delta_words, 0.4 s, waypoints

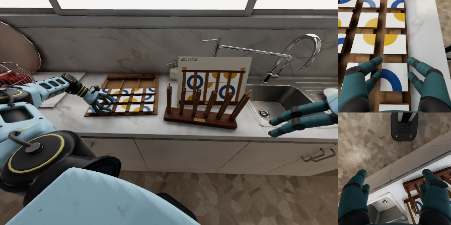R 307 225 118, 0 100 0, -85 0 52, 112, tips 19 -66 131, 19 66 131, -19 66 131, -19 -66 131. L -368 501 486, 61 79 3, 4 0 -100, 50, tips 18 34 131, 19 -33 131, -19 -37 131, -19 36 131. Base. Head 32 49. Camera 1467, 0 75 66, 100 0 0

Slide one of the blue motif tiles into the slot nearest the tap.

R near 1 tipaway 0i500500500m500500500 L up 27 open 1t500500500i500499500m500507500r500493500 B500500500
